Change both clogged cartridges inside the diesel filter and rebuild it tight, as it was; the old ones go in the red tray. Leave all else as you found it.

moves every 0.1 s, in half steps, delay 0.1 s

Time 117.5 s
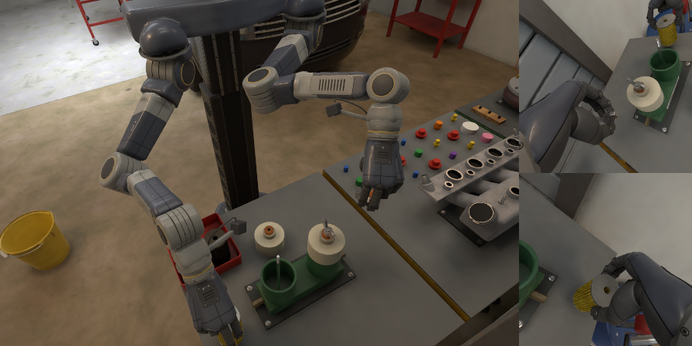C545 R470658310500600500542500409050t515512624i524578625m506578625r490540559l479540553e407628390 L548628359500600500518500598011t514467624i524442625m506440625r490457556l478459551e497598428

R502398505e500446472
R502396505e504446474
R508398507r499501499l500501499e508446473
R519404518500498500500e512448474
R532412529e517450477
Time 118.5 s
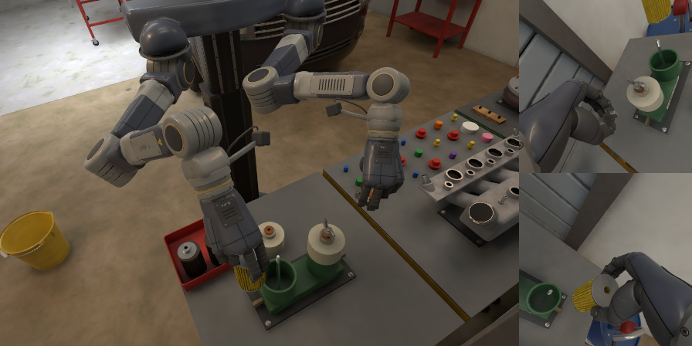C545 R487616324500600500546500411050t515512624i524578625m506578625r490543556l478542551e413605378 L548628360500600500518500598011t515467624i524442625m506441625r490457556l478459551e497598428

R562490556500496500500e532484489
R545502540e524498494
R525512524500498500500
R508512512
R502504505
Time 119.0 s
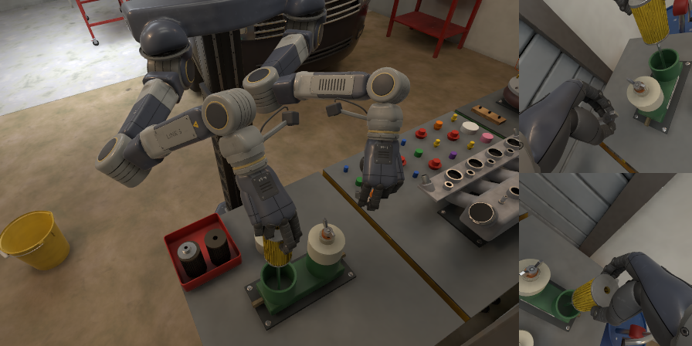C545 R499617334500600500548500412050t515512624i524578625m506578625r490543556l478542551e420604376 L548628360500600500518500598011t515467624i524442625m506441625r490457556l478459551e497597428

hold
R501498503
R501500503
R499506502
R499512504
R499518504
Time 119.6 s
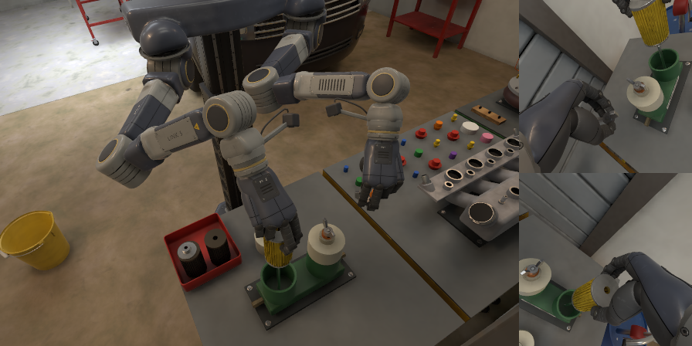C545 R499618334500600500548500412050t515512624i524578625m506578625r490543556l478542551e420605376 L548628360500600500518500598011t515467624i524442625m506441625r490457556l478459551e497597428

R501524503
R503544503
R502564505
R500576504e487544517
R499580502e487542518
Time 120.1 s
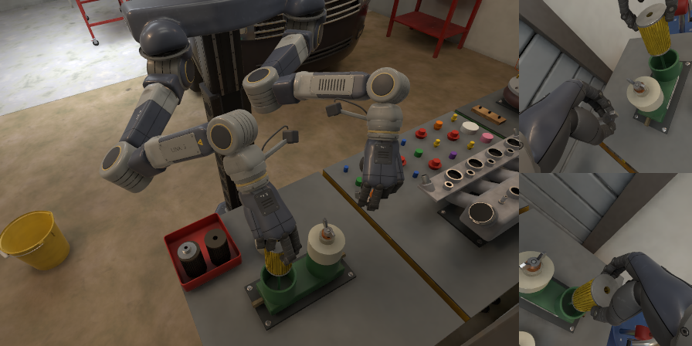C545 R499629334500600500548500412050t515512624i524578625m506578625r490543556l478542551e419612379 L548628359500600500518500598011t515467624i524442625m506441625r490457556l478459551e497597428

R499582502e490544520
R500582504e494544521
R500574504 Lt500491498m500507497
R501562503
R501542503
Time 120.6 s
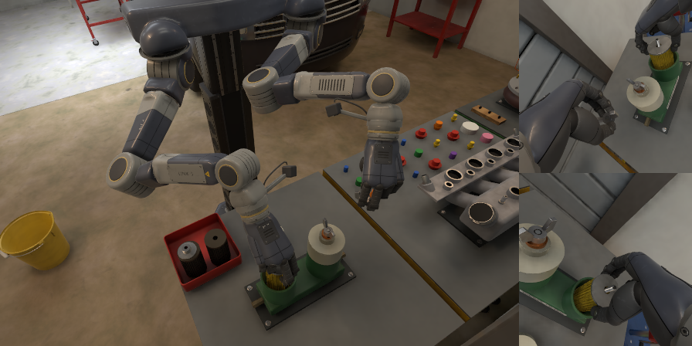C545 R499651334500600500548500412050t515512624i524578625m506578625r490543556l478542551e416624384 L548628359500600500518500598011t515468624i524442625m506441625r490457556l478459551e497598428

R501524503
R501510503
hold
R500498504
hold
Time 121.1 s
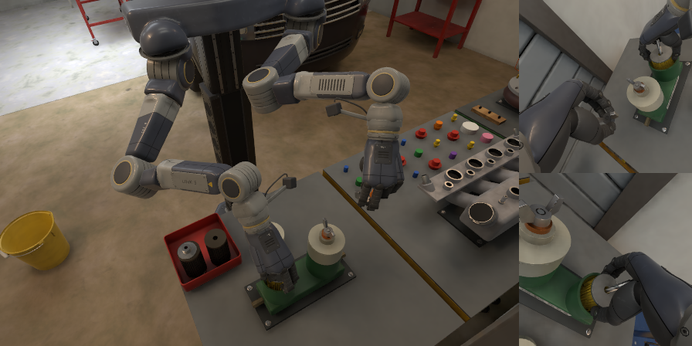C545 R499658334500600500548500412050t515512624i524578625m506578625r490543556l478542551e416627387 L548628360500600500518500598011t515468624i524442625m506441625r490457556l478459551e497598428

Rt502514498i499493499m500494498
R501500503t501505500i500498500m500498500
Rt500499500i500501500m500501500
Rt499498500i500502500m500502500
R500498504t499497500i500503500m500503500
R501484503t500496500i500504500m500504500
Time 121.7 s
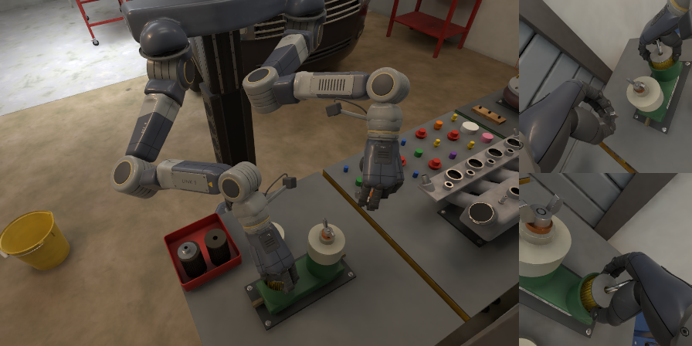C545 R499658334500600500548500412055t515510624i524580625m506580625r490543556l478542551e416627387 L548628360500600500518500598011t515468624i524442625m506441625r490457556l478459551e497598428

R499464502t500495500i500507500m500507500r500498503l501498502
R501440503t500497500r500499503l501497503e503466480
R500420504r500498506l500498505e505454474
R499408504r500499503e507450475
R496412505
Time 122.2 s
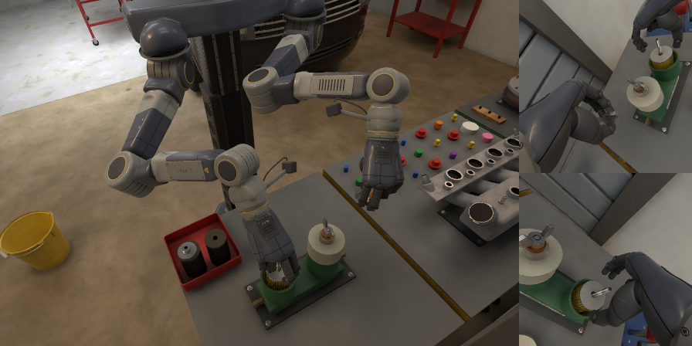C545 R499644334500600500548500412066t515506624i524587625m506587625r490541561l478539555e416621383 L548628359500600500518500598011t515468624i524442625m506441625r490457556l478459551e497598428

R476442512500502500500r500500502l501500502
R452476520500506500500
R430504527500508500500r500500502
R418524531500508500500t500501500r500500502l500500502
R413532533502510501500r500500502e432536551
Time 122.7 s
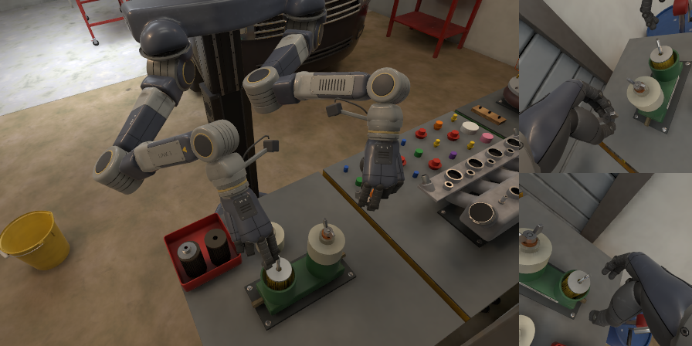C545 R487635339501600499544499410067t515506624i524587625m506587625r490541563l479539558e410618384 L548628359500600500518500598011t515468624i524442625m506441625r490457556l478459551e497597428

R412532535502510501500e433534558
R412532535500510500500r500499501
R413532533500510500500r500499501
R413532533501508503500
R415532534501508503500e456532584
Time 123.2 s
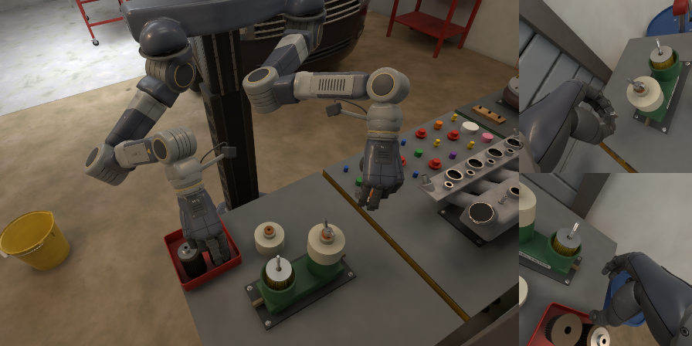C545 R462645348501600500536499407066t515506624i524587625m506587625r490540566l479539559e392629402 L548628360500600500518500598011t515468624i524442625m506441625r490457556l478459551e498597428

R418530531500508500500e463530587
R426530528500508500500e473530582
R449530521e488524562
R476526512501504503500e497518537
R493516506e501508513
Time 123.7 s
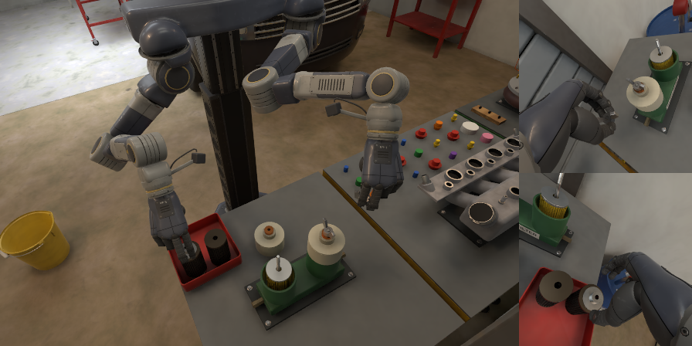C545 R444653354501600500530499405066t515506624i524587625m506587625r490540566l479539559e384638425 L548628360500600500518500598011t515468624i524442625m506441625r490457556l478459551e498598428

R501506503500500500500
hold
hold
R499506504t500504500i500496500m500496500
R497516503t500505500i500495500m500495500
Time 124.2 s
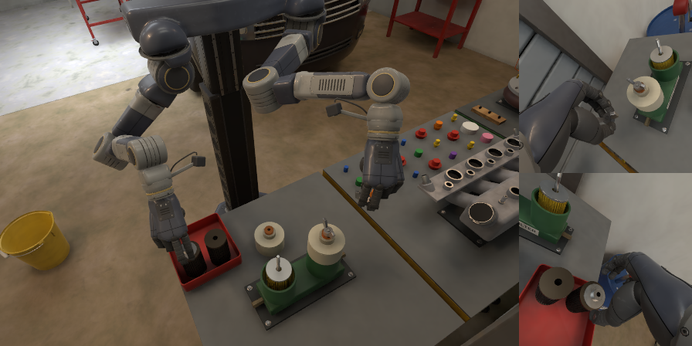C545 R443655354500600500529500404066t515506624i524587625m506587625r490540566l479539559e384639427 L548628359500600500518500598011t515468624i524442625m506441625r490457556l478459551e498598428

R497520501t500505500
R499518502t500504500i500495500m501495500
R501510503t500504500i500495500m501495500
Rt500504500i500495500m500495500
Rt500504500i500495500m500495500
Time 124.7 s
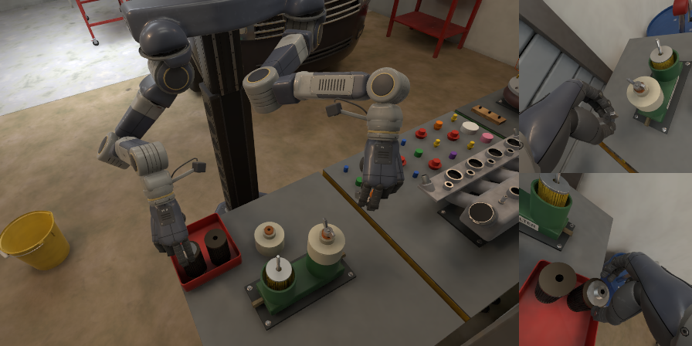C545 R443660354500600500529500404051t515513624i524579625m507579625r490540566l479539559e385642430 L548628359500600500518500598011t515468624i524442625m506441625r490457556l478459551e498598428

Rt500504500i500495500m500495500
Rt500504500i500495500m500495500
Rt500504500i500495500m500495500
Rt500504500i500495500m500495500
Rt500504500i500495500m500495500
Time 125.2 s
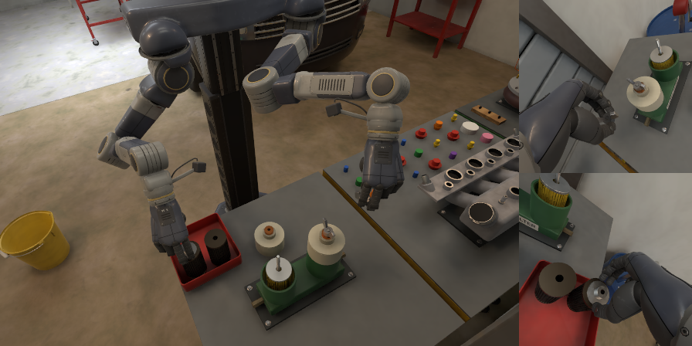C545 R443659354500600500529500404037t515519624i524571626m506571625r490540566l479539559e385642430 L548628359500600500518500598011t515468624i524442625m506441625r490457556l478459551e498598428

Rt500504500i500494500m500495500
Rt500505500i500494500m500495500
Rt500505500i500494500m500495500
Rt500505500i500494500m500495500
Rt500505500i500494500m500495500
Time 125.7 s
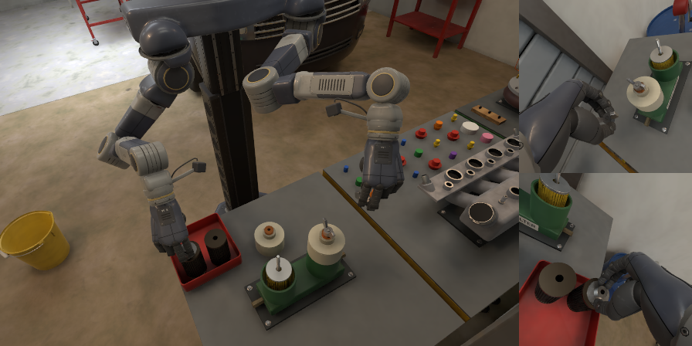C545 R443659354500600500529500404022t515526625i524563626m506563625r490540566l479539559e385642430 L548628359500600500518500598011t515468624i524442625m506441625r490457556l478459551e498598428

R501496503t500505500i500494500m500495500
R501482503t499500500i500499500m500495500
R504466501t500504499i499497499m500498499
R521446495500498500500t501511497i499495498m500497498r500500498l500500499
R543434488500496500500t501516496i499493498m499496497r500500497l501500497e501456419
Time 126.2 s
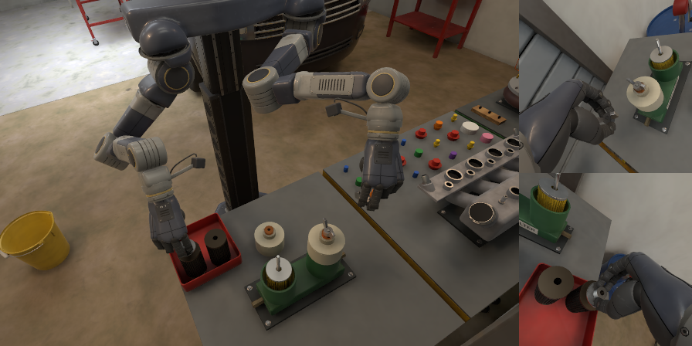C545 R444655354500600500529500404016t515527625i524558626m506559626r490540566l479539559e385640428 L548628359500600500518500598011t515468624i524442625m506441625r490457556l478459551e498598428

R567444480500492500500t501516495i499493497m499494497e514452405
R585460474500490500500r500500497l501501497e532458403
R592468471500492500500t501515496i498491497m500493497r500500497e545462408
R592470471500492500500t501514496l500500498e553462415
R592470471498490499500r500500497l500500498
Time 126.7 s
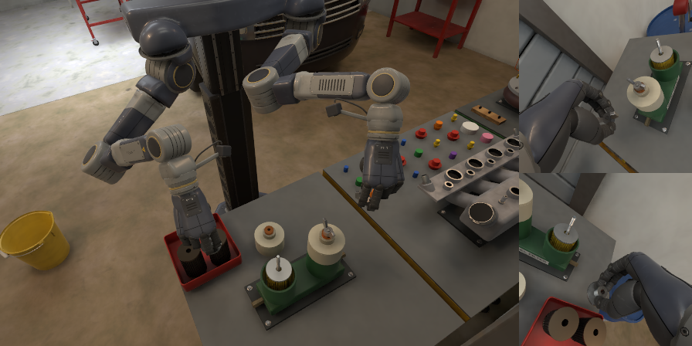C545 R464642347500600501536501407014t515530624i524558626m506559625r490540561l479540555e390629403 L548628359500600500518500598011t515468624i524442625m506441625r490457556l478459551e498598428

R592470471498490499500
R592470472498490499500r500501497l500501498
R592470472498490499500
R586474475500492500500e564460454
R575478477500492500500r499501499l500501499
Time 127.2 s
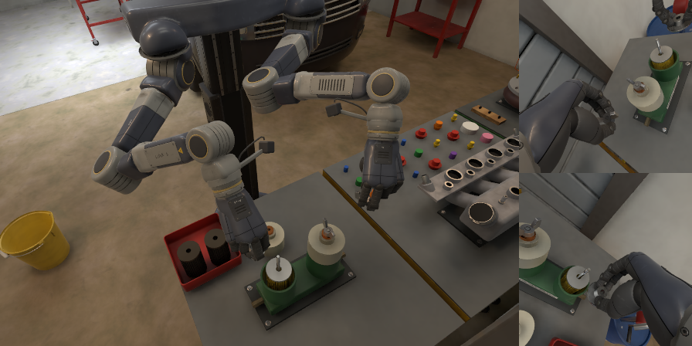C545 R489635338500600500545500411014t515530624i524558626m506559625r490541558l479541552e408619385 L548628359500600500518500598011t515468624i524442625m506441625r490457556l478459551e497598428

R551494485
R528510493498498499500
R511510500r500501499l500501499
hold
hold
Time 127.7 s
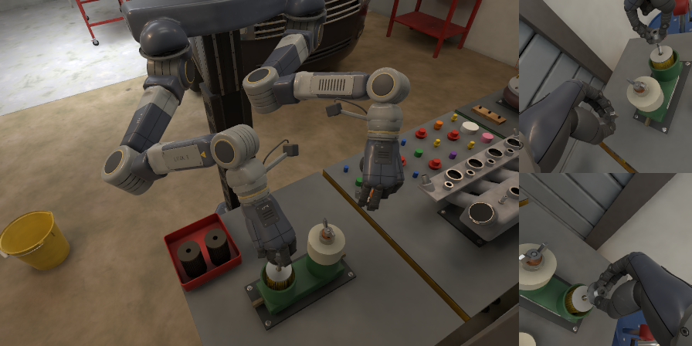C545 R499635334500600500548500412014t515530624i524558626m506559625r490542556l478542551e418615380 L548628359500600500518500598011t515468624i524442625m506441625r490457556l478459551e497597428

hold
R501506503
R502512505
R500514504
R501516503
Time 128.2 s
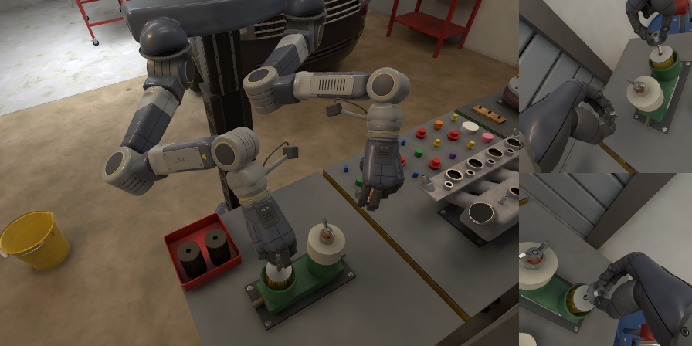C545 R499637335500600500548500412014t515530624i524558626m506559625r490542556l478542551e418616380 L548628359500600500518500598011t515468624i524442625m506441625r490457556l478459551e497597428

R501528503
R500542504
R500546504
R501542503e494520511
R501532503
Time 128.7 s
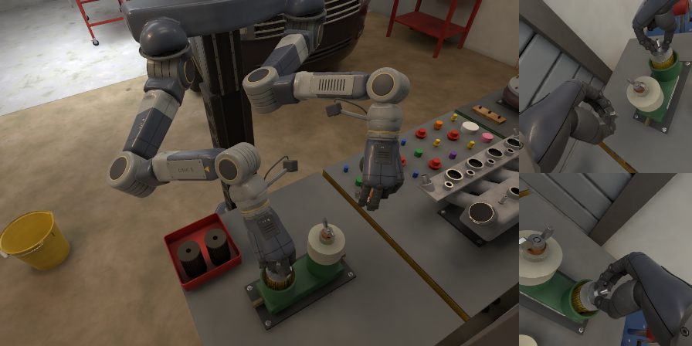C545 R499647334500600500548500412014t515530624i524558626m506559625r490542556l478542551e417621383 L548628359500600500518500598011t515468624i524442625m506441625r490457556l478459551e497597428

R501518503
R500506504
hold
R501500503
hold
R501500503t501511497i498493498m500495498r500501500
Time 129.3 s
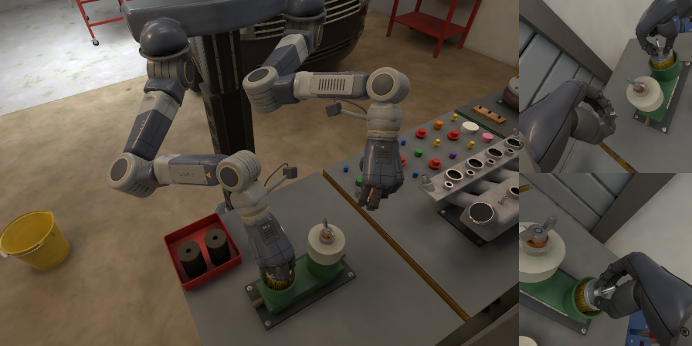C545 R499650334500600500548500412014t515530624i524558626m506559625r490542556l478542551e416623384 L548628360500600500518500598011t515468624i524442625m506441625r490457556l478459551e497598428

R501502503t500504499i499498499m500498499
Rt500499500i500501500m500501500r500499500
Rt500498500i500503500m500503500r500499500
R501498503t500497500i500504500m500504500
R501482503t500496500i500504500m500504500
R501460503t500489500i500514500m500512500r500500503l500498503
R500436504t500483500i500521500m500520500r500499503l501497505
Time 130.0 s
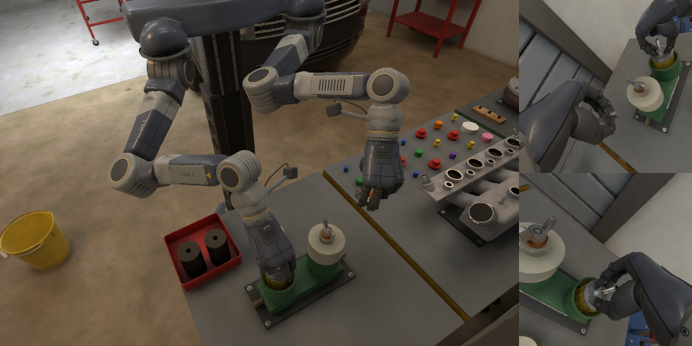C545 R499650334500600500548500412022t515525624i524562626m506563625r490542556l478542551e416623384 L548628359500600500518500598011t515468624i524442625m506441625r490457556l478459551e497598428

R499424508t500477500i500526500m500525500r500499507l500499503e505458481
R498440527500496500500t500474499i500526499m500526500l501498503
R496466552500494500500t500479499i499520499m500525500l501499503
R490486577500492500500t500486498r500500502
R489498598500490500500i500506500r500500502e477518515
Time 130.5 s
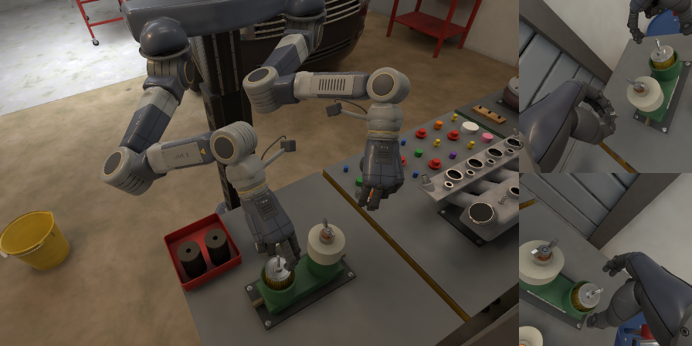C545 R499635340500600500550500413090t515493624i524598625m506598626r490541563l479539556e416616381 L548628359500600500518500598011t515468624i524442625m506441625r490457556l478459551e497597428

R490512607500488500500i500505499r500500502l500500502e474522518
R490524605499488502500
R491546593501490503500
R493570574502492501500
R498590546e475556548
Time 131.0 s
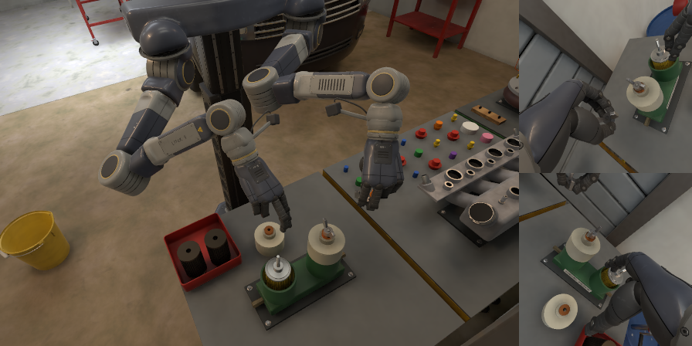C545 R496640366500600499558499419096t515487623i524606624m506607625r490541566l479539559e410624387 L548628360500600500518500598011t515468624i524442625m506441625r490457556l478459551e497598428

R498600523e475552550
R500602511e479548550
R500594504e484540548
R501572503e489528536
R501548503
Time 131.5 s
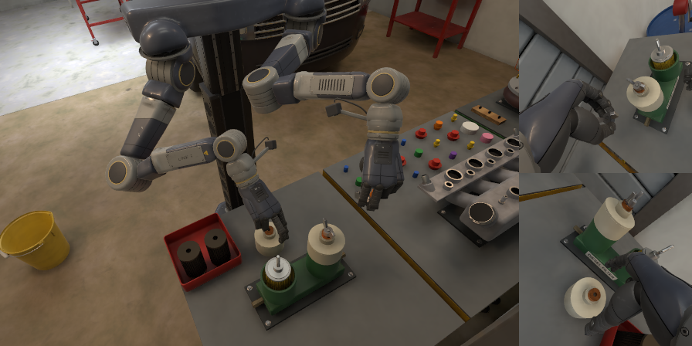C545 R495667372500600500560500420096t515487623i524606624m506607625r490541566l479539559e404638401 L548628359500600500518500598011t515468624i524442625m506441625r490457556l478459551e497597428

R501524503
hold
hold
hold
hold
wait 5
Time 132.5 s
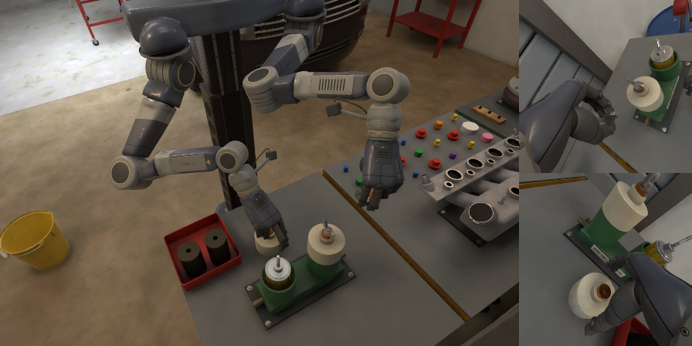C545 R495673372500600500560500420096t515487623i524606624m506607625r490541566l479539559e403640404 L548628359500600500518500598011t515468624i524442625m506441625r490457556l478459551e497597428

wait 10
R501510503t500509502i500494501m500496500
R501522503t500517502i500485501m500488500
R499526502t500516501i500485501m500488500
R499522502t500511500i500488500m500488500
R501512503t500496500i500501500m500488500
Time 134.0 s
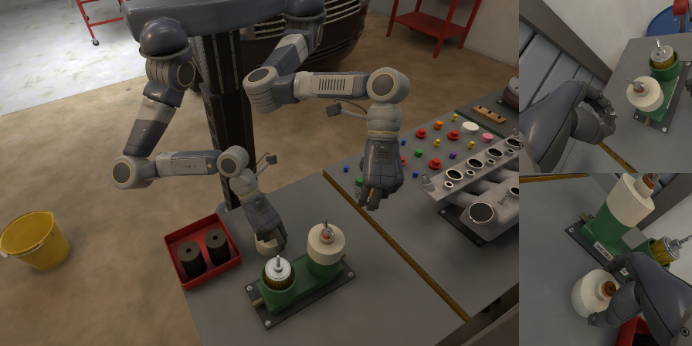C545 R495678372500600500560500420079t515500624i524593625m506595625r490541566l479539559e403642406 L548628360500600500518500598011t515468624i524442625m506441625r490457556l478459551e497597428

R500506504t501506501i500497501m500499500
R500504504t501517501i500494501m500497500r500500498l500501499
R501498503t501528499i499489500m500495499r500500497l501500497
R501484503t501527499i499488500m500491499
R501464503i499487500r500500497l501501497
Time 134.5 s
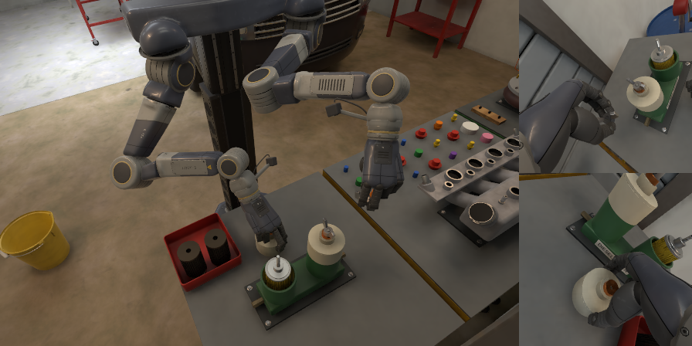C545 R495679372500600500560500420077t515502625i524594625m506594625r490541564l479539557e403642406 L548628359500600500518500598011t515468624i524442625m506441625r490457556l478459551e498598428

R501434503t501523499i499485501m500489500r500500497l501500497e506476468
R501410503l500500498e511466455
R501394503r500500497l500500498e517460449
R501388503e523454445
R501388498e526446443
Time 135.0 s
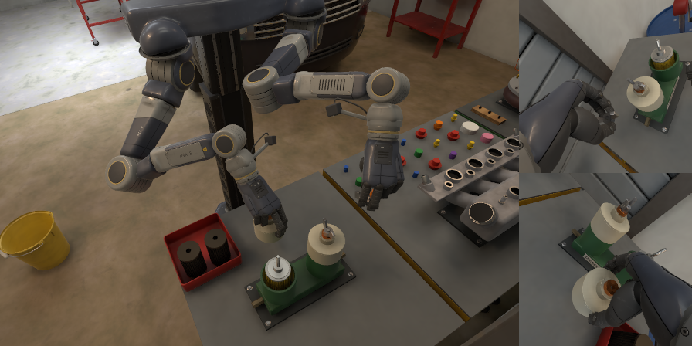C545 R495657372500600500560500420076t515502624i524593625m506593625r490540560l479539554e405636398 L548628359500600500518500598011t515468624i524442625m506441625r490457556l478459551e497597428

R502392490t502524499i499486500r500501498l500501498e527440444
R504400472500502500500e527438450
R508410452500506500500e527440457
R510428429500508500500r499501499l500501499e523446466
R512448411500510500500e521456474
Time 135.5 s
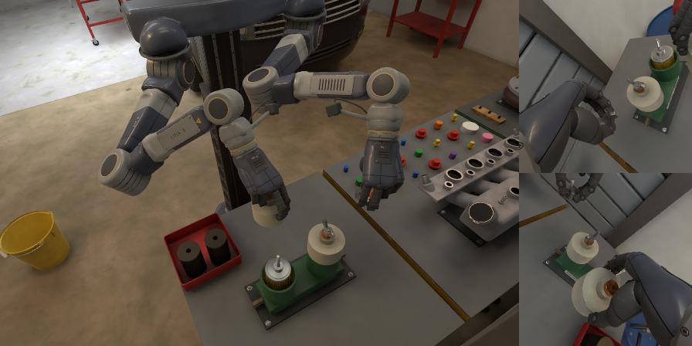C545 R496631363500600500557500418076t515502624i524593625m506593625r491541557l479540552e412620384 L548628359500600500518500598011t515468624i524442625m506441625r490457556l478459551e497597428

R511464402500510500500e520464480
R511478404498510499500r500501499l500501500e521472484
R509498420498510499500e516488491
R505520440498508499500e511504498
R505546463e504522506
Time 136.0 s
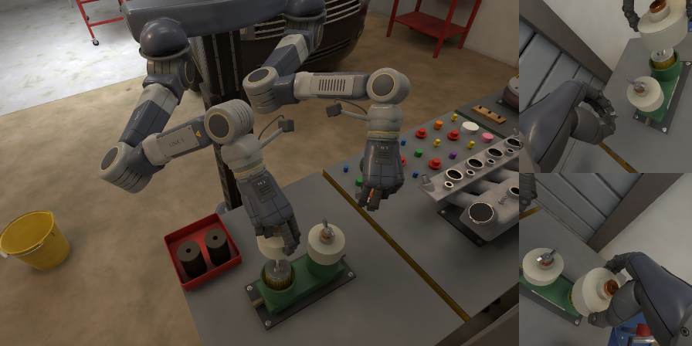C545 R499626339500600501550501413076t515502624i524593625m506593625r490543556l478542551e418611379 L548628359500600500518500598011t515468624i524442625m506441625r490457556l478459551e497598428

R503562482498502499500e498534512
R500558494e495532513
R500542500
R500520504
hold
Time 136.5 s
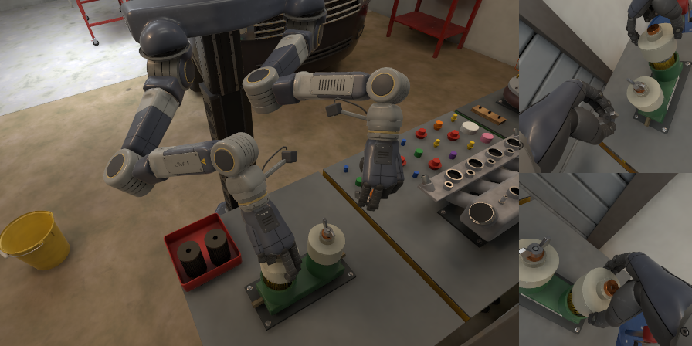C545 R499640334501600501549500413076t515502624i524593625m506593625r490543556l478542551e417618381 L548628359500600500518500598011t515468624i524442625m506441625r490457556l478459551e497597428

hold
R500502504
R498510506
R498516506
R500520504
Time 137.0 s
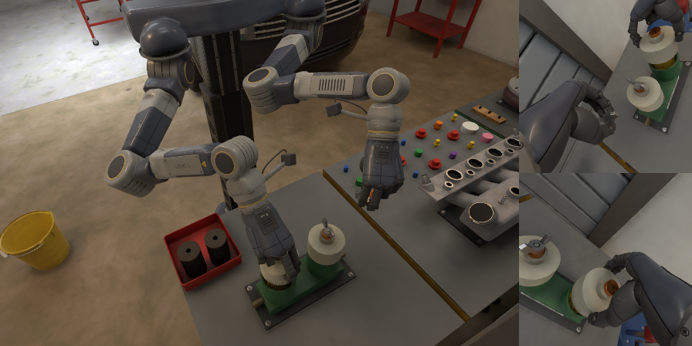C545 R499642335501600500549500413076t515502624i524593625m506593625r490543556l478542551e417619382 L548628359500600500518500598011t515468624i524442625m506441625r490457556l478459551e497598428

R500526504
R500532504
R500530504
R501520503
R501508503
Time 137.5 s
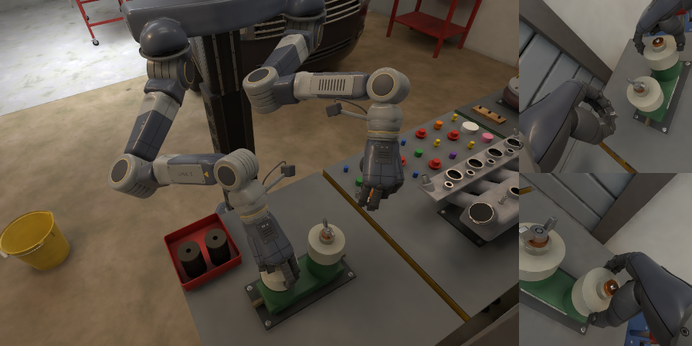C545 R499650335500600500549500413076t515502624i524593625m506593625r490543556l478542551e416624385 L548628359500600500518500598011t515468624i524442625m506441625r490457556l478459551e497598428

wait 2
R501500503t500512501i499493501m500495500
Rt501500500i500499500m500499500
Rt500499500i500502500m500502500
R500498504t500498500i500503500m500503500
R500484504t500497500i500504500m500504500
R501462503t500492500i500507500m500507500r500499502l500499501e503476486
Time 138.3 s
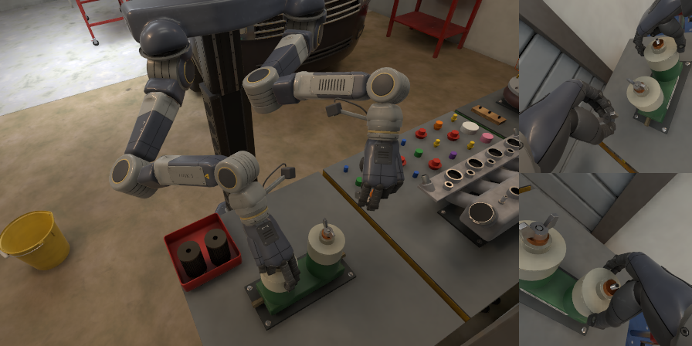C545 R499651335500600500549500413081t515499624i524596625m506595625r490543556l478542551e416625385 L548628359500600500518500598011t515468624i524442625m506441625r490457556l478459551e497598428

R501436503t500489499i500507500m500510500r500499504l501498505e506460479
R499418504i499505500l500499503e511454476 L499496504
R482422496499504502500i499503499r500499506l501498505e503458482 L492488499500498500500
R463434484499510502500r500499505l500499504e492464488 L481480493500496500500
R440446471500514500500r500499505e478470496 L454486481500490500500
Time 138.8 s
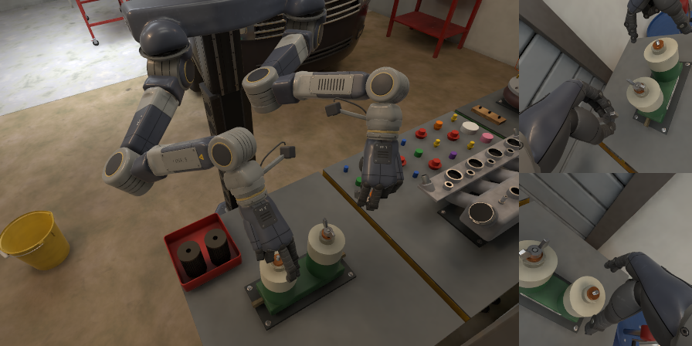C545 R497635334500600500548500412096t515488623i524603625m506606625r490541561l478540555e417616381 L548627359500600500518500598011t515468624i524442625m506441625r490457556l478459551e497597428

R424452463500516500500r500500502l500500502e467476503 L428498469500484500500
R416456458500518500500r500500501e466476504 L412506461500480500500
R416456458500520500500r500500501l501500501e471476504 L409508457498478499500
R419456459500520500500e473476505 L409508457498478499500
R421456460499518502500e475472503 L411508458500478500500
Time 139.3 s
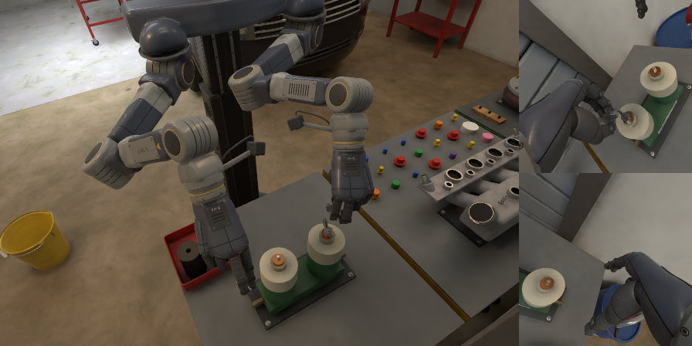C545 R477622323500600500533500406096t515488623i523602625m506606625r490540566l478539559e408609381 L528627350500600500503500600011t515468624i524442625m506441625r490457556l478459551e488599434

R427460462499516502500e480472503 L411506458500478500500t500490497i499505499
R435466469499516502500e484476503 L411508458497478501500
R455486479499510502500 L417518460497480501500
R474506490500506500500 L431528468500484500500
R493508497 L460534483500490500500
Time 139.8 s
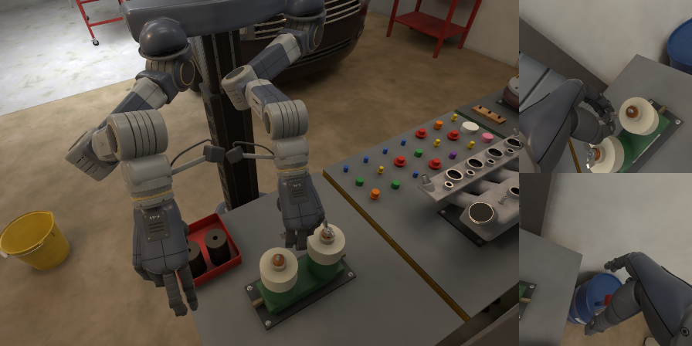C545 R458613314499600500519500402096t515488623i523602625m506606625r490540566l479539559e403603382 L504631338500600500483500599011t515468624i524442625m506441625r490457556l478459551e484600437

L486534497
R503498503 L499520502497498501500
hold
L500498504
hold
